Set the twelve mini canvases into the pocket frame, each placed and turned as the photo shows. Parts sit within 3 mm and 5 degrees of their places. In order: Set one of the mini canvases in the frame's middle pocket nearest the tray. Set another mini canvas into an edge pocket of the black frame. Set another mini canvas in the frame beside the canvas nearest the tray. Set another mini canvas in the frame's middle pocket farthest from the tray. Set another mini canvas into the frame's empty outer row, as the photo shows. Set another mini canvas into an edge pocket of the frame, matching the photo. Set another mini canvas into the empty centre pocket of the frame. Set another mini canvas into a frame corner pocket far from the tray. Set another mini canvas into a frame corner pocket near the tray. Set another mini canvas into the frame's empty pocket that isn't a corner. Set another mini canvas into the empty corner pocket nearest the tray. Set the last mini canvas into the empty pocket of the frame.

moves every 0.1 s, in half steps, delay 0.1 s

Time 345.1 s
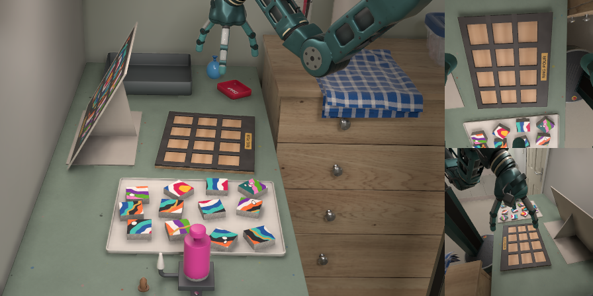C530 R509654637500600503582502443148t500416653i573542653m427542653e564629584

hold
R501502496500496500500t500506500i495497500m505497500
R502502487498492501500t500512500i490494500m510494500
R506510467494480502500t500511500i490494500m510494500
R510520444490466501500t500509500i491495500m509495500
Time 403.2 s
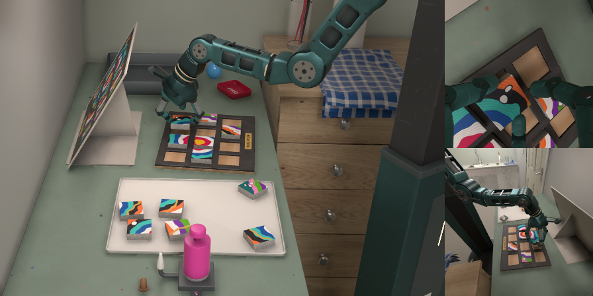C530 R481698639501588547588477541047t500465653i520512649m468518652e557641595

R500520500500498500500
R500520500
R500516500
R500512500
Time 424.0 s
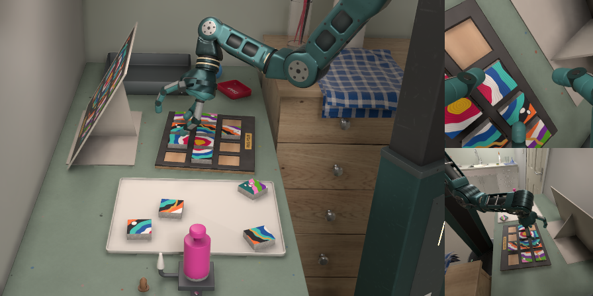C530 R480693618451587502460476589086t500448652i544526652m456526653e558645600

R498502354499500504500
R499502353499498504500
R499506353499498504500
R500508355
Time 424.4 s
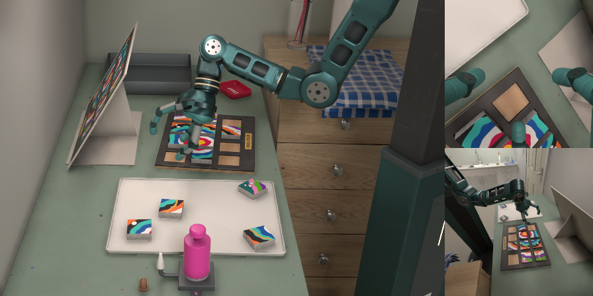C530 R479693588449586503461474588086t500448652i544526652m456526653e565650587

R499512360499500504500
R499512364
R500516382497498505500
R499516406
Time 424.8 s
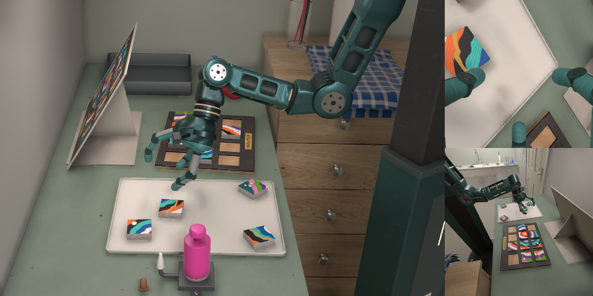C530 R480695558447585503462473588086t500448652i544526652m456526653e568652578

R500518439
R498514467
R498508488
R499502496500500500500
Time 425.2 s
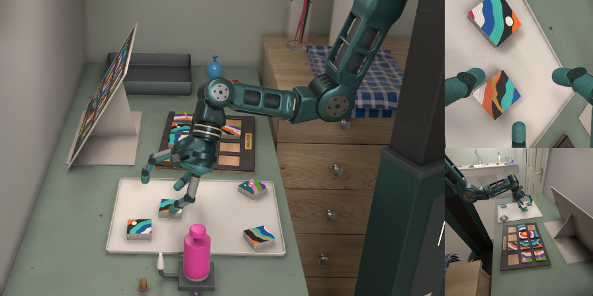C530 R480699544446584502462473588086t500448652i544526652m456526653e568651574

R500498500
hold
R501502502t500503500i498499500m502499500
R500510500t500508500i493496500m507496500
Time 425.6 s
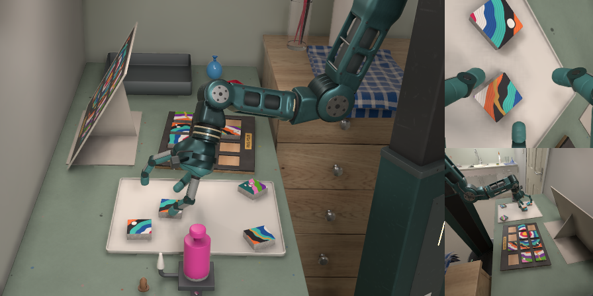C530 R479699544446584502462473588086t500448652i544526652m456526653e568651574

R501520502t500512500i490494500m510494500
R501524502t500512500i490494500m510494500
R501522502t500512500i490494500m511494500
R500516500t500511500i489494500m511494500
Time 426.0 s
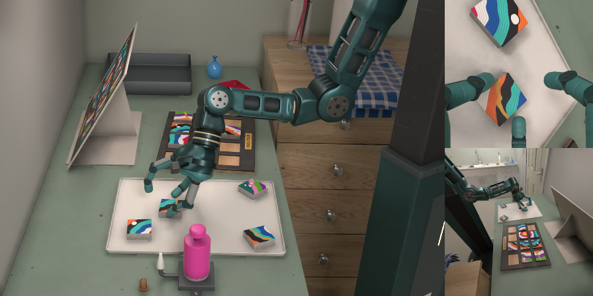C530 R479703544446584502462473588063t500461652i535520653m465520653e568651574

R500510500t500503499i496497499m504497499
R500508500t500504498i494497497m508496497
R498508501500500500500t500507497i493496496m512493495
Rm511494496
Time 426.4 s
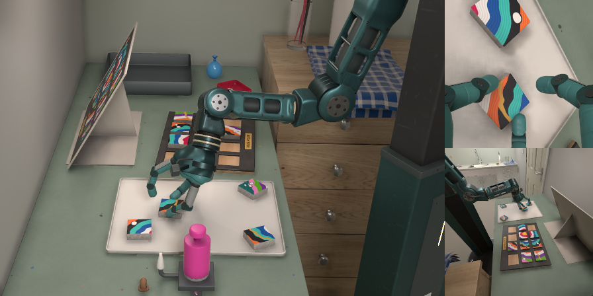C530 R479704544445584502462473588052t500465652i526515651m469518652e568651574

R500502500i496498499
R502494499m510494497
R504482505
R518476530t500508499i499499501m510494498
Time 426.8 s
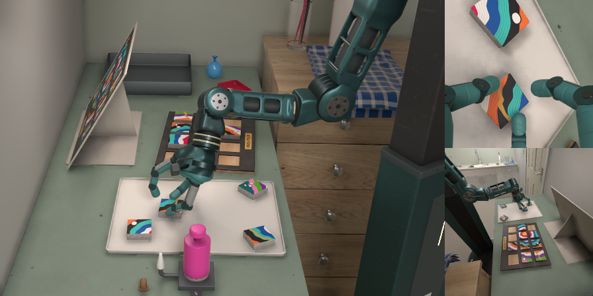C530 R480703544446584502462473588043t500468651i521512649m472516651e568651574

R534474561t500507499i497499500m509495498
R553476592
R564478614501500502500
R571484624
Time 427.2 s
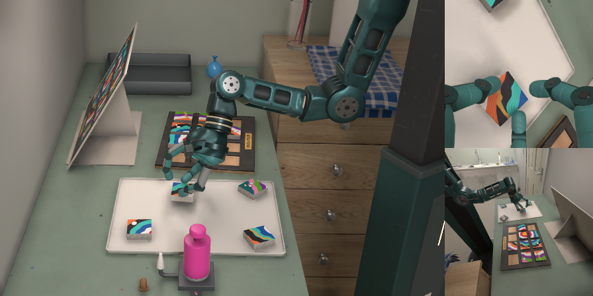C530 R487698558445584502462473588041t500468652i519511649m473516651e575653578

R574490628
R572494628
R568500621
R561504605
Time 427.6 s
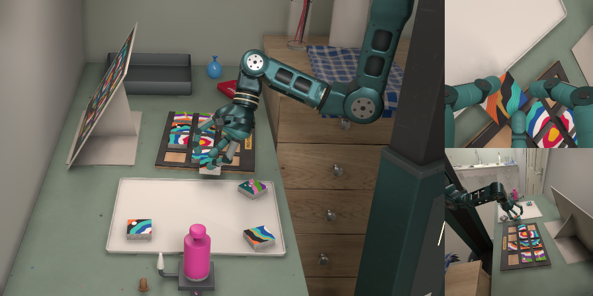C530 R502696584445583501461473588040t500468652i519511649m473515651e589655581

R550508585503500501500
R533510557
R517512534
R507508515
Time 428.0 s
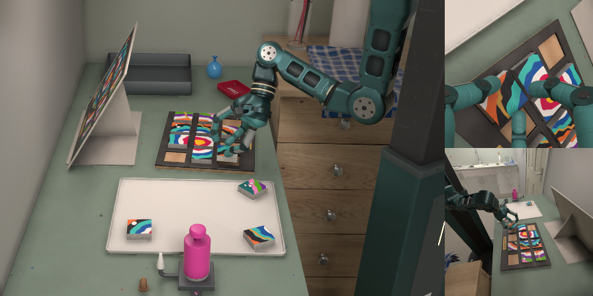C530 R511697599444583501461472588040t500468652i519511649m473515652e593655581

hold
hold
R501506502501502497500
R501512504501504496500
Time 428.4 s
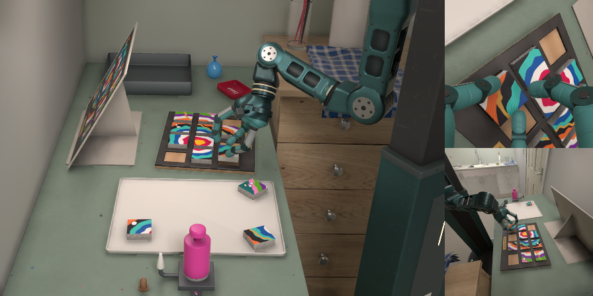C530 R512698600444583502462472588040t500468652i519511649m473515652e593655581

R501516504
R501514502
R501512502
R502508499
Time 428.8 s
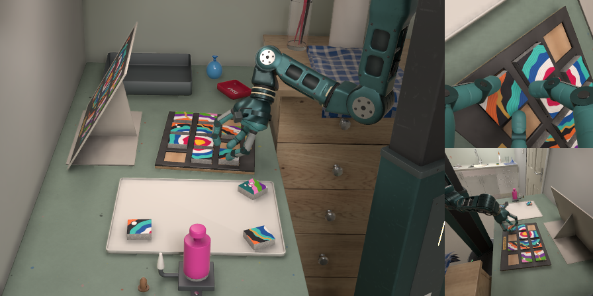C530 R512701601446584503463473589040t500468652i519511649m473515651e593655581

R502506499
hold
hold
R500502500
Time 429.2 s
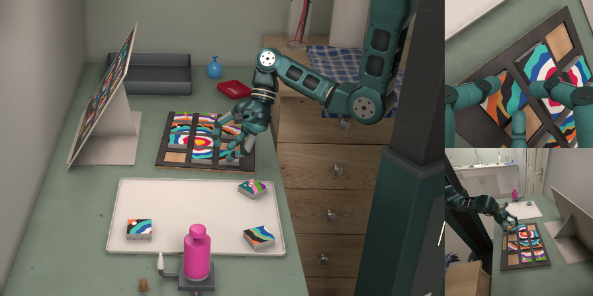C530 R512702601446584503463473589040t500468652i519511649m473516652e593655581

R500500500t500501499i506504501m502499498
R500498500t500489500i517510503m491505500
R500494500t500482501i524514503m483510501
R500488500t500482501i520512502
R500482500
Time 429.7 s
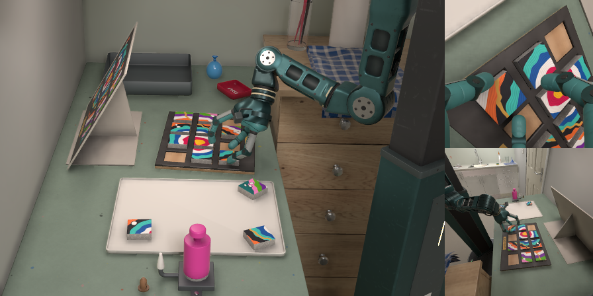C530 R512701601446584503463473589070t500455652i536521652m463521652e593655581

R500478500m495503500
R500478500
R501480496500502506500
R502482487501502510500
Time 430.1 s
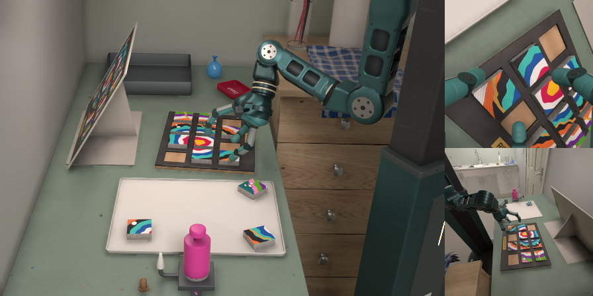C530 R512697601446584503463473589086t500449653i544525652m456526653e592655581

R509482463497500509500
R516480438491496505500
R522482411482494495500
R524484392474492485500
